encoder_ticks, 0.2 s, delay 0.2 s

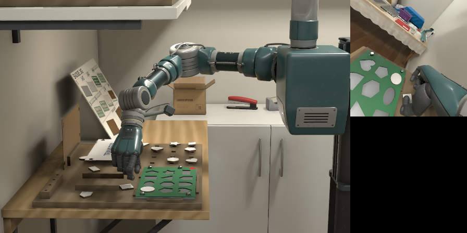R joints 91 26 -104 94 104 -42 -23, 507 87 54, -2 -1 -100, 12 99 -1, 26, tips 16 18 107, 16 75 108, 7 44 74, -10 40 65, -21 39 59. Torso joints 714. Base. Camera 332 1579 571, 4 -97 -23, -100 -4 -1
3085,2344,865,3119,3236,1571,1792,26,16,18,107,16,75,108,7,44,74,-10,40,65,-21,39,59,714,0,0,2048

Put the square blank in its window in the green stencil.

3001,2294,986,2928,3392,1329,1332,25,17,18,107,16,75,108,7,44,74,-10,40,66,-21,39,58,713,0,0,2048
